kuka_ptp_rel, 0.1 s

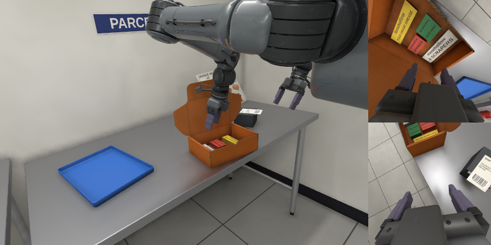R joints 82 59 -93 104 -59 14 49, 477 -215 162, 3 49 -87, 100 -5 0, 94. L joints 101 26 -117 107 -73 -11 25, 491 167 146, 22 16 -96, -59 81 0, 60. Torso joints 447. Base. Camera -260 565 490, 88 -32 -36, -37 -92 -9

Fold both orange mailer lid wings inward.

R: PTP_REL {A1 -1.33, A2 -0.55, A3 0.71, A4 -1.89, A5 2.25, A6 1.48, A7 -0.05}
L: PTP_REL {A1 0.18, A2 3.44, A3 1.15, A4 -0.32, A5 1.50, A6 2.59, A7 -2.16}
